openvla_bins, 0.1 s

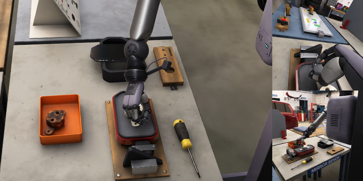R 24 87 1229, 34 85 40, -49 53 -69, 0, tips 15 29 90, 16 45 91, 6 37 56, -8 35 50. Base. Camera 969, 6 -74 -67

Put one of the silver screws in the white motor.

128 128 128 128 128 128 1 128 128 128 128 128 128 128 128 128 128 128 128 128 128 128
